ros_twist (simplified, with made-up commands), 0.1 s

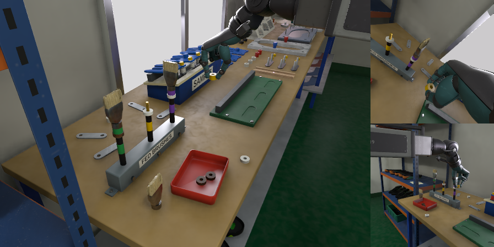R 668 -141 194, 0 1 -100, 100 0 0, 15, tips 15 34 121, 23 63 123, 6 64 122, -8 28 65, -17 31 57. Camera 382 533 480, 42 -74 -53, -87 -49 0

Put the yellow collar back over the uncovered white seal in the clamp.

twist: {linear: {x: -0.018, y: 0.122, z: 0.129}, angular: {x: 0.00, y: 0.00, z: 0.00}}
gripper: {position: 0.000}
thumb: {thumb_x: 0.000, thumb_y: 0.000, thumb_z: 0.000}
index: {index_x: 0.000, index_y: 0.000, index_z: 0.000}
middle: {middle_x: 0.000, middle_y: 0.000, middle_z: 0.000}
ring: {ring_x: 0.000, ring_y: 0.000, ring_z: 0.000}
little: {little_x: 0.000, little_y: 0.000, little_z: 0.000}
